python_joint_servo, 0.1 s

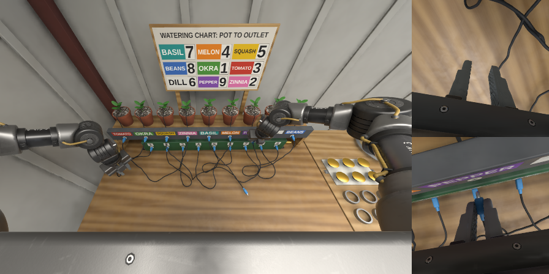R joints 82 36 -109 93 -54 -25 -37, 593 -270 153, 35 0 -94, 1 -100 0, 12. L joints 82 56 -116 111 -62 -21 13, 420 405 132, 7 8 -99, 77 -64 0, 27. Torso joints 911. Base. Head 0 52. Camera 126 0 780, 62 0 -79, 0 -100 0
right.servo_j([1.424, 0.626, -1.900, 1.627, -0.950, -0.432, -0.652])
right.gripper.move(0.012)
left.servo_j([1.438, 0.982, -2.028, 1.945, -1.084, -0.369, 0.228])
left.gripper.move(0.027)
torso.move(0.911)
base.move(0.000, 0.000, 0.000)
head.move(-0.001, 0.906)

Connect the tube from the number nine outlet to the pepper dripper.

right.servo_j([1.410, 0.621, -1.902, 1.604, -0.923, -0.441, -0.675])
right.gripper.move(0.000)
left.servo_j([1.438, 0.983, -2.028, 1.946, -1.084, -0.370, 0.229])
